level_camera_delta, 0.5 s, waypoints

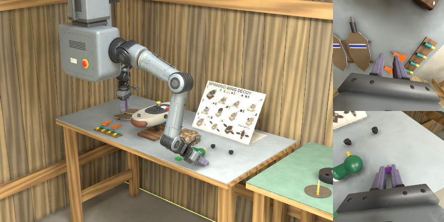R 182 1122 2368, 69 61 38, 49 0 -87, 19. L -268 1028 2938, 0 100 0, -45 0 -89, 27. Base. Camera 1941, 0 34 94, 100 1 0

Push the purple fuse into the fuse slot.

R534467554493501508482 L500500501 B500500500
